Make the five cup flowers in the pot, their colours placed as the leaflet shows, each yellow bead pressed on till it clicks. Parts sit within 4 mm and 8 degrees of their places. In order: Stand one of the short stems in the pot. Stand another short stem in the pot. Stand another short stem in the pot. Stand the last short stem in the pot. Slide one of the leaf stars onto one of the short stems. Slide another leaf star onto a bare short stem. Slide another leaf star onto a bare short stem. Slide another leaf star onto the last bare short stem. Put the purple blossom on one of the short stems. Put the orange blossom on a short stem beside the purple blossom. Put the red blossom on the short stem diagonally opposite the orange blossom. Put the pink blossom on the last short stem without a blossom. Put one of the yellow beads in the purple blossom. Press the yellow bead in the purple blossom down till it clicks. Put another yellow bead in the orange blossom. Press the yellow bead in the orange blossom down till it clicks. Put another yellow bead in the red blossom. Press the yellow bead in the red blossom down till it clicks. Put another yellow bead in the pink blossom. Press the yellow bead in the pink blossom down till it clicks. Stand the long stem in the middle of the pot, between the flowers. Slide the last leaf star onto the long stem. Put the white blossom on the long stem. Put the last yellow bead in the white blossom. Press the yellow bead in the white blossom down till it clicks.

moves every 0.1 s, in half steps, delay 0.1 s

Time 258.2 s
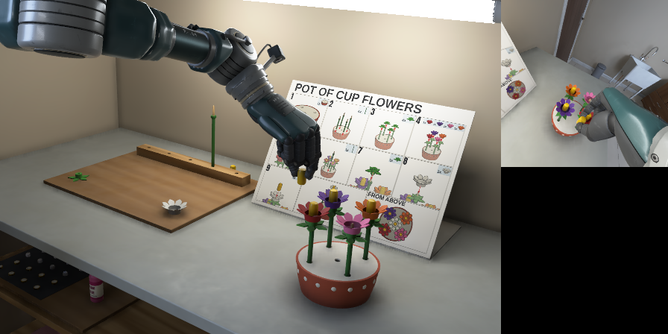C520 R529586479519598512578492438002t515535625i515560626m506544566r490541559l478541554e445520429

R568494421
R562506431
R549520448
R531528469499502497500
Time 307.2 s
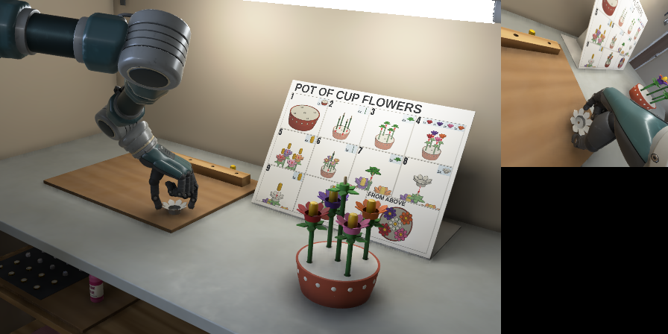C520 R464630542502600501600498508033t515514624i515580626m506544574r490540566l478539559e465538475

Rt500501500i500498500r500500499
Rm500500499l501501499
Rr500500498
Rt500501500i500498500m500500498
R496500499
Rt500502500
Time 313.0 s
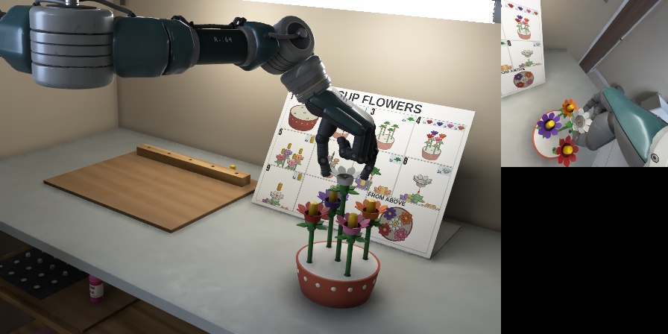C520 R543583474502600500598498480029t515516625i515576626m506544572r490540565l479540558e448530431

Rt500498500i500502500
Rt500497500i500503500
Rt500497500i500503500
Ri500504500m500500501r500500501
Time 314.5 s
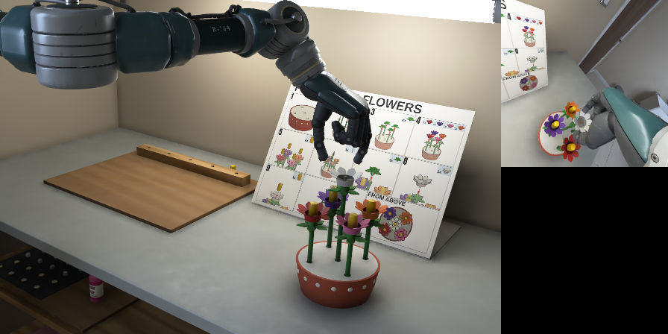C520 R540578481503600500598498479022t515521625i515573626m506544574r490540566l479540559e448530432

R457518604503508499500t500504500i500496500
R457524606502508501500t500501499i500497499
R457528604502510501500i500497499m500500499r500500499l500500499
R458528602503510499500t500501499m501500500r499500500l500499500
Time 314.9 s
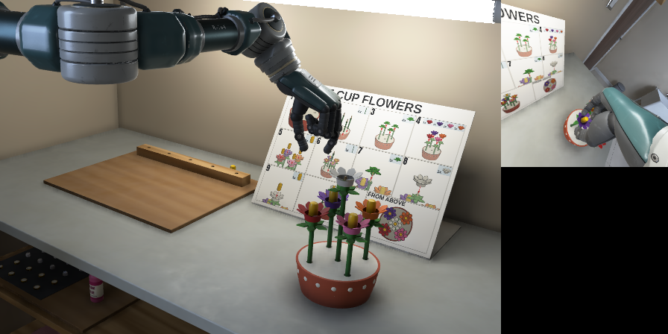C520 R532582502503600502596498473014t515526624i515566625m506544574r490540566l479540559e454530439

R456528601503510499500t500501500i500501500m500500501r500500501
R456528601503512499500m500500501r500500501l500500501
R456528603504512500500
R456528603504512500500
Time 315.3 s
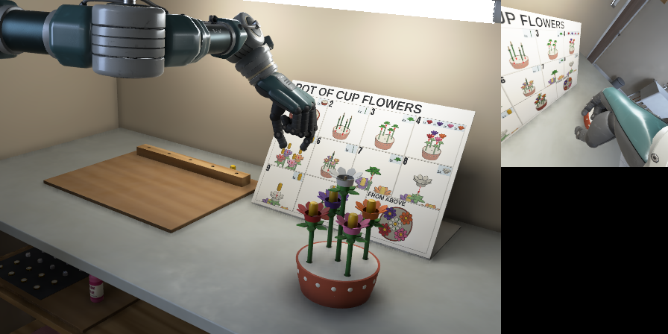C520 R522589526504600504593498464014t515527624i515567625m506543575r490540567l478539560e462531456

R456528601503512499500
R456528601503512499500
R457528599504510500500
R457528599504510500500e508512599
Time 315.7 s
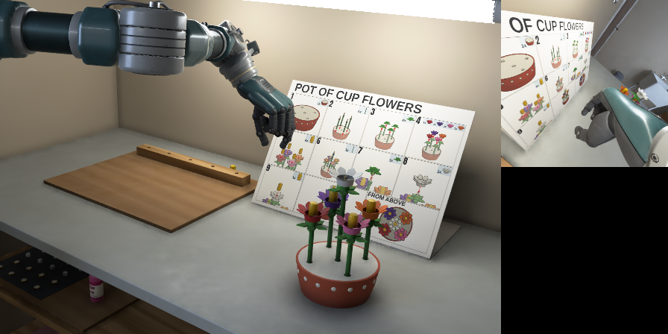C520 R514595548505600506590498457014t515527624i515567625m506543575r490540567l478539560e465534475

R457526599503512499500e502506605
R456524601503512499500e494514609
R456526601504510500500e488520608
R457530599504510500500e479524608
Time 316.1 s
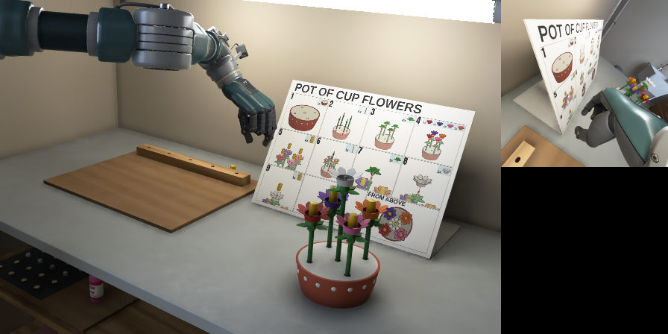C520 R506600566506600507587499450014t515527624i515567625m506543575r490540567l478539560e465536492

R457530599503510499500e471522609
R456534597503508499500e463524606
R456538595503506499500
R461544588502506501500
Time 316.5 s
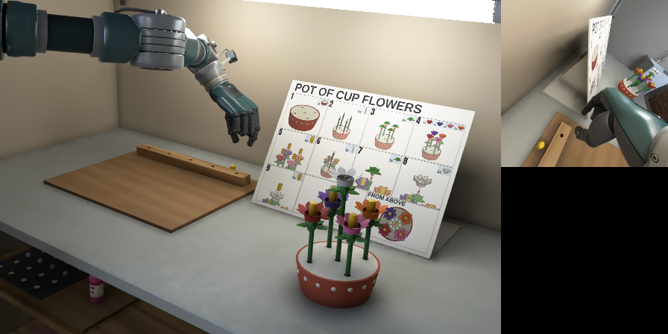C520 R498607588507599509583499445014t515527624i515567625m506543575r490540567l478539560e460540514

R468548569502504501500
R477550545503502499500
R488540521
R495528507
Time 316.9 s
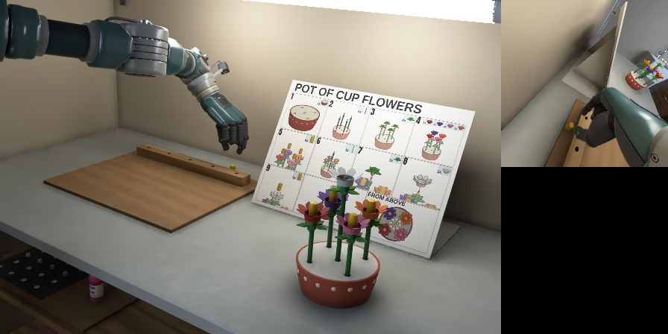C520 R492617601507599510582500442014t515527624i515567625m506543575r490540567l478539560e450547531

R497512501
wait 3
R497498497
R497500497
R499510497
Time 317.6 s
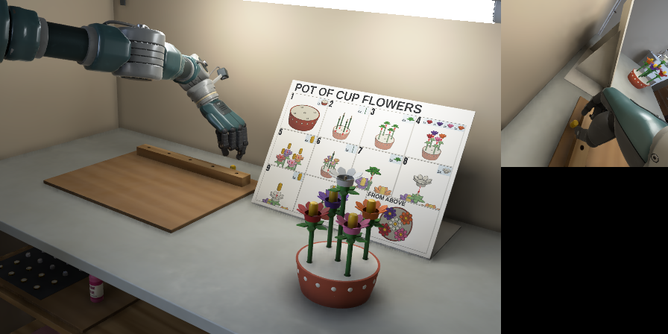C520 R492620602507599510582500442014t515527624i515567625m506543575r490540567l478539560e448549533

R501520498
R500530500
R498532499
R499526497
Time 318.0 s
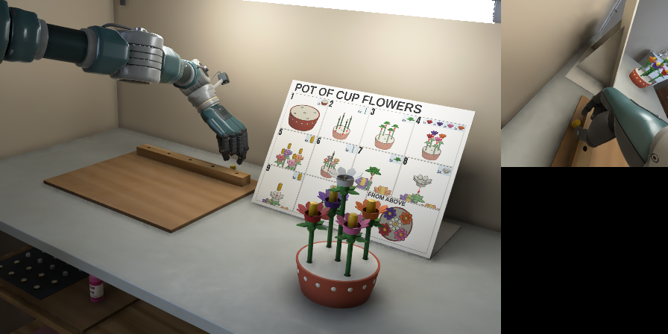C520 R493624602507599510582500442014t515527624i515567625m506543575r490540567l478539560e446551534

R497514497
R497506497
hold
hold
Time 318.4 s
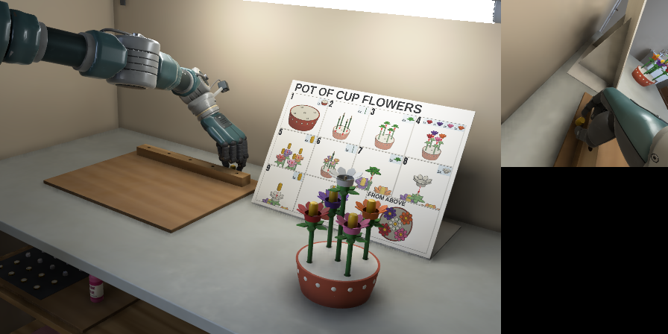C520 R493629602507599510582500442014t515527624i515567625m506543575r490540567l478539560e444554535

Rt500502500i500498500
Rt500504500i500496500
hold
Rt500504500i500496500
Rt500503500i500496500
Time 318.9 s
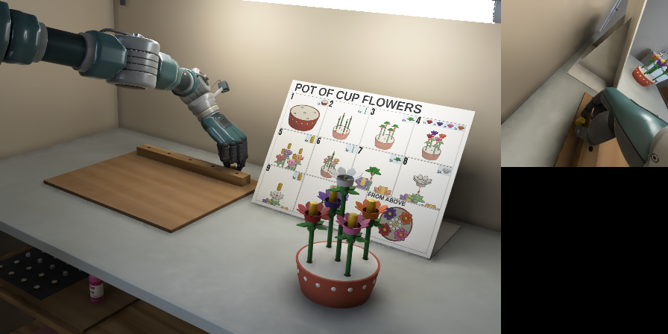C520 R493629602507599510582500443008t515531624i516563625m506543575r490540567l478539560e444554535

Rt499503500i500496500
Rt499503500i500496500
Rt500499500i500499500
Rt501503499i501496499m500500499r500500499l501500499
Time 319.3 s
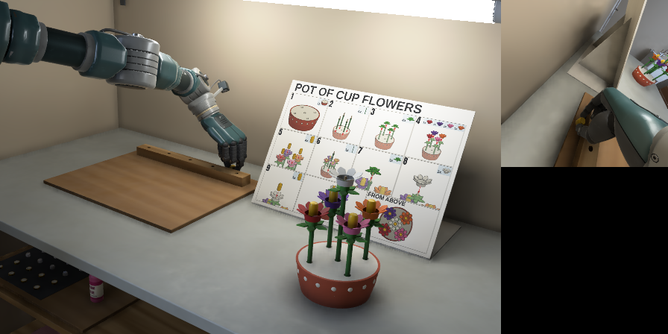C520 R493628602507599510582500443005t515532624i515560626m506543575r490540567l478539560e444554535

Rt501505498i501495498m500500497r500500497l501500497
Rt501507498i501494498
Rm500500497r500500497
Rm500500497r500500497l500500498
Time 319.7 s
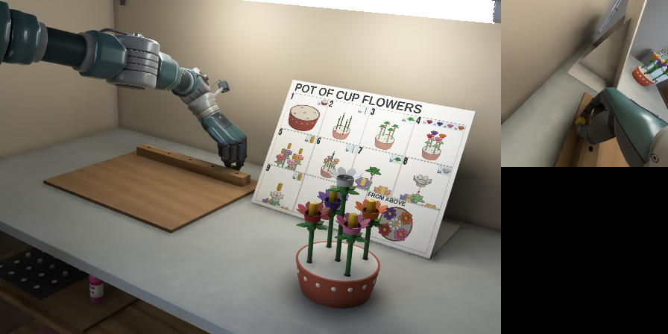C520 R493628602507599510582500442004t515533624i516559625m506544572r490540564l479539557e444554535

Rm500500497r500500497l500500498
Rm500500497l500500498
hold
Rm500500497r500501498l500501498
R498496495
R496496494
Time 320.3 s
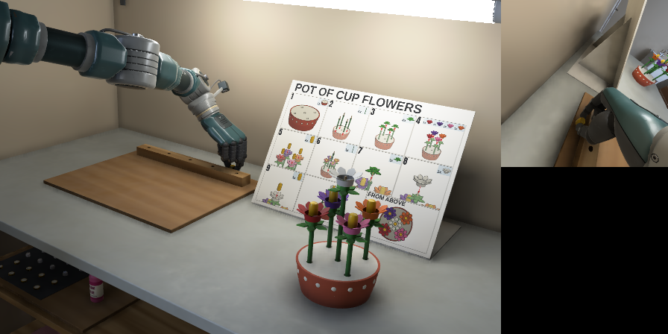C520 R493628602507599510582500443004t515533624i516559625m507544567r490540560l479540554e444554535

hold
R497498497
hold
hold
Rt500503499i500497499
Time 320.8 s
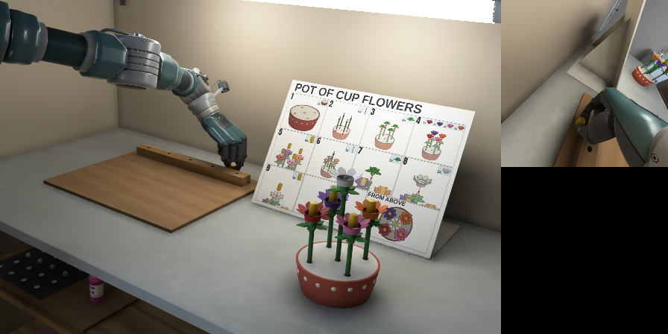C520 R493628601507599510582500442004t515533624i516559625m507544566r490541559l478540553e445554535

Rt500501500i500499500
Rt500499500i500501500
Rt500498500i500502500
Rt500498500i500502500
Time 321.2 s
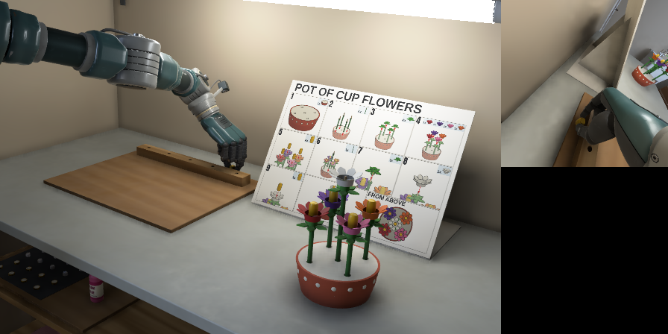C520 R493628601507599510582500443006t515531624i516560625m507544566r490541559l478540553e445554535

Rt500497500i500503500
Ri499504500m500500502r500500501l500500501
Rt500498500i499504500m500499503r500499503l500499502
Rm500498504r500498503l501498503
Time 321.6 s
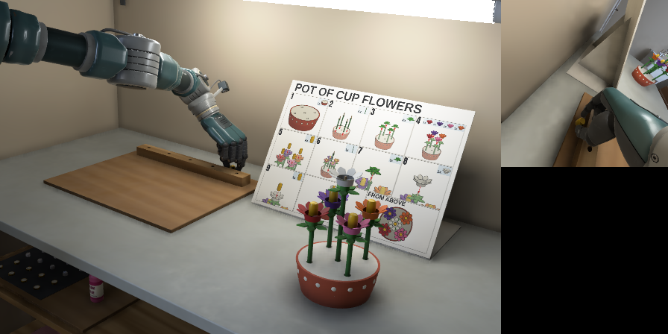C520 R493628601507599510582500443010t515529624i515564625m507544568r490540560l478540554e445554535

Rt500499500i500502500m500499504r500499503l501498503
Rr500500502l501499503
Rm500500502r500500502l500500502
Rm500500502r500500502
Rl500500501
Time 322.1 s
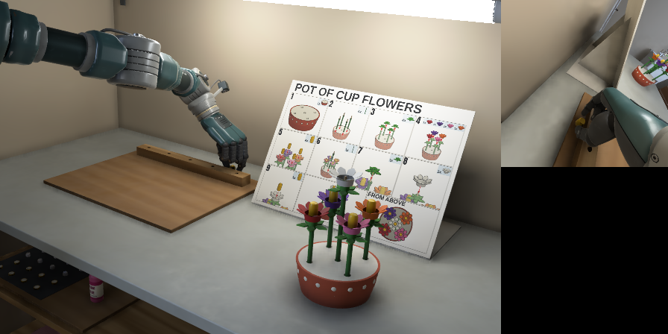C520 R493628601507599510582500442012t515528624i515566625m507542573r490539565l479538558e445554535

Rm500501502r500501501
R497492497r500501501l500501501
R496484499
R496474499
R496464500
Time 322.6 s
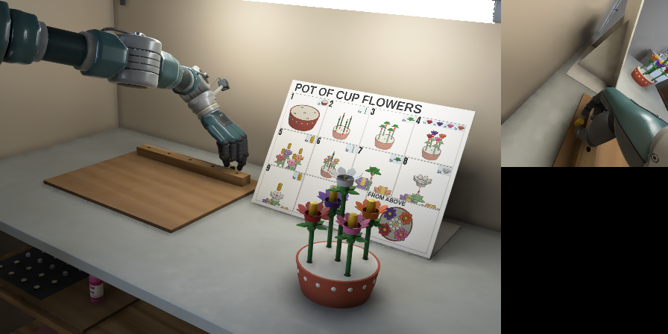C520 R493626601507599510582500443012t515528624i515566625m507543574r490540566l479539559e446552534

R496462500e506478502
R496470500
R496482499
hold
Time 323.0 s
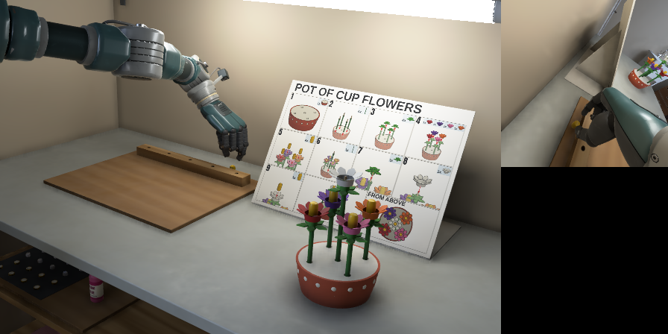C520 R493620602507599510582500442012t515528624i515566625m507543574r490540566l479539559e447549533

hold
hold
R498510495
R498522495
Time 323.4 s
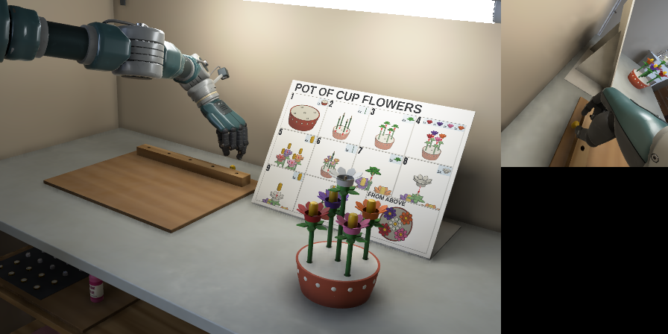C520 R493621602507599510582500442012t515528624i515566625m507543574r490540566l479539559e447549533

R498532495
R497532497
R497526497
R496514499
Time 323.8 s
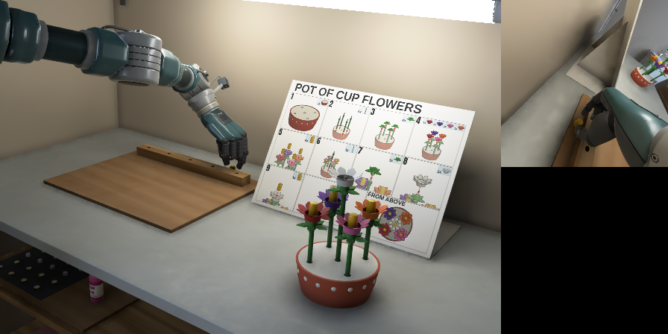C520 R493627601507599510582500442012t515528624i515566625m507543574r490540566l479539559e445553534

R496504499
hold
hold
Rt500504500i500496500
hold
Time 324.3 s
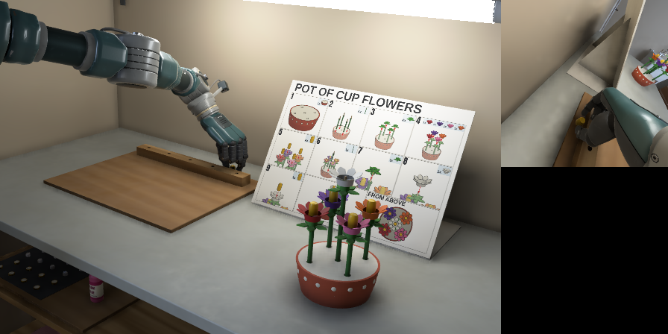C520 R493628602507599510582500443011t515528624i515566625m507543574r490540566l479539559e445553535

R497498497i500495500
Rt500503500i500495500
Rt500503500i500495500
Ri501495500
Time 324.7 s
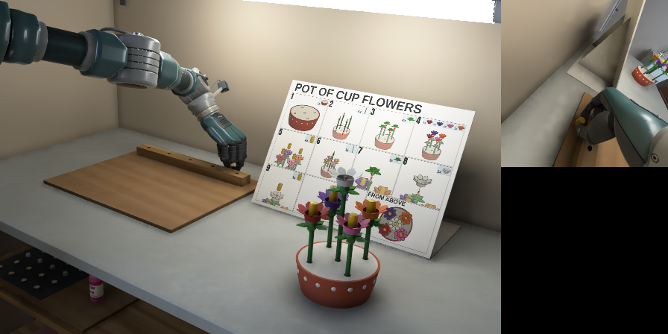C520 R493628601507599510582500442005t515532624i515560626m507543574r490540566l479539559e445553535

Rt500501500i500498499
Rt500504499i501494498m500500498r500500498l500500499
Ri501495498m500500497r500500497l500500497
Rt501506498i501494498
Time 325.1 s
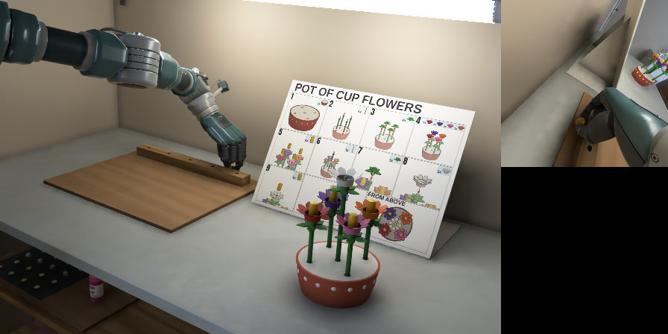C520 R493628601507599510582500442004t515532624i516559625m507543573r490540565l479539559e445553535

Rm500500497r500500497
Rm500500497r500500497l501501498
Rm500500497l501501498
R497494497
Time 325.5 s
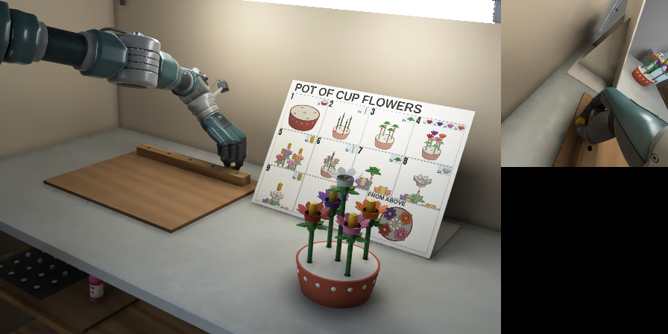C520 R493628601507599510582500442004t515533624i516559625m507543569r491540561l479540555e445553535

R497486497i501495499m500500498r499501499l500501498
R499476497
R496468499
R500458487
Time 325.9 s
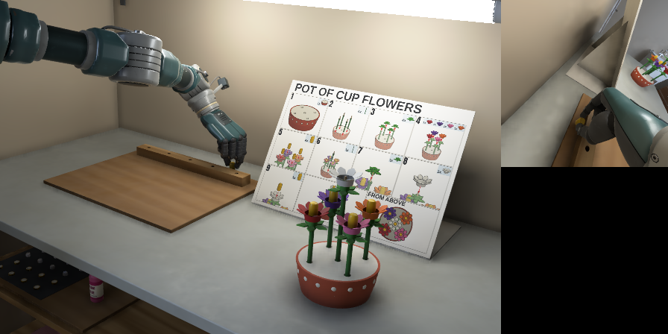C520 R493625601507599510582500443004t515533624i516559626m507543567r490541560l479541553e446551534

R510446467500502500500
R522440440
R528442419e554462418
R534450404e552464406
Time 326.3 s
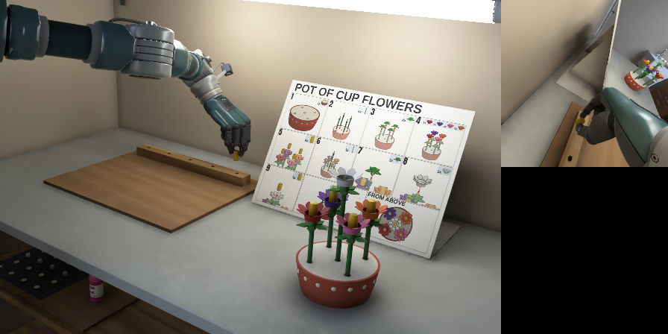C520 R496615593507599510581500442004t515533624i516559626m507543567r490541560l479541553e453547526

R535456400500502500500e543470407
R537460401
R537460401499504502500
R535460400
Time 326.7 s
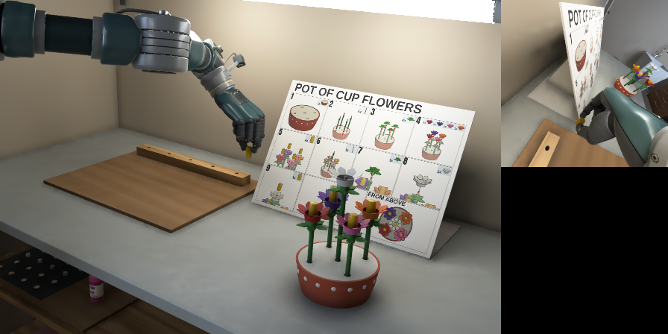C520 R505605570507599510580500440004t515533624i516559626m507543567r490541560l479541553e464539500

R535460400
R536462398500502500500
R537462399500504500500
R537462399499504502500
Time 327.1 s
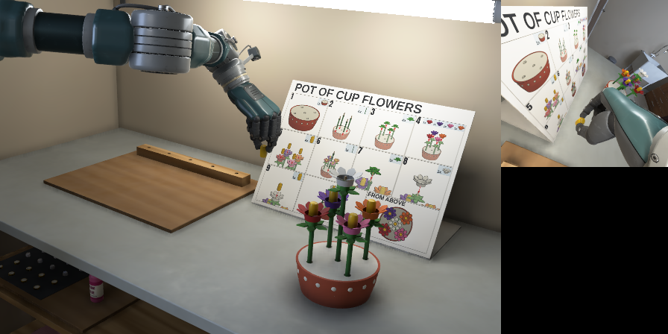C520 R513598549507599510579501439004t515533624i516559626m507543567r490541560l479541553e466535480

R537462399499504502500
R535462400
R535462400500504500500
R535462400
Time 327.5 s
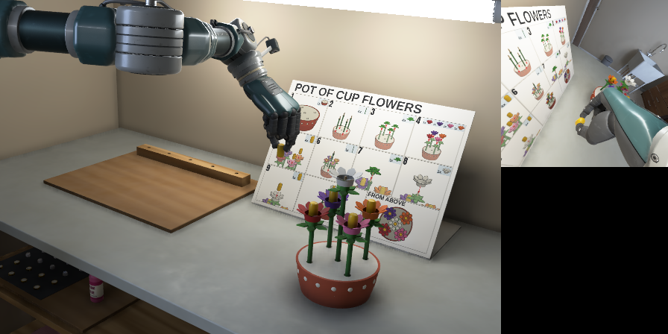C520 R521590528506599510578501437004t515533624i516559626m507543567r490541560l479541553e464532463

R537462399500502500500
R537462399500502500500e479496435
R537462399500504500500e479502441
R535462400
